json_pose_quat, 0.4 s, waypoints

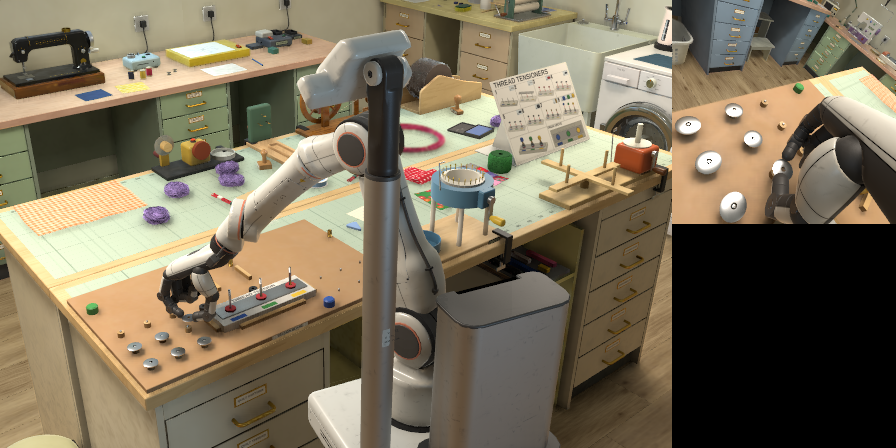R 532 332 44, -8 9 -99, 73 68 0, 10, tips 25 43 155, 25 87 157, 9 61 96, -14 57 86, -30 57 77. Base. Camera -973 645 1042, 81 -37 -45, -41 -91 0
{"arm": {"position": [0.532, 0.332, 0.044], "rotation": [0.057, -0.397, -0.916, -0.026], "gripper": 0.010, "thumb": [0.025, 0.043, 0.155], "index": [0.025, 0.087, 0.157], "middle": [0.009, 0.061, 0.096], "ring": [-0.014, 0.057, 0.086], "little": [-0.030, 0.057, 0.077]}, "base": [0.000, 0.000, 0.000]}

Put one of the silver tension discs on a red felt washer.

{"arm": {"position": [0.538, 0.273, 0.100], "rotation": [0.057, -0.398, -0.915, -0.026], "gripper": 0.000, "thumb": [0.025, 0.053, 0.150], "index": [0.027, 0.077, 0.152], "middle": [0.009, 0.062, 0.090], "ring": [-0.014, 0.059, 0.080], "little": [-0.030, 0.059, 0.072]}}
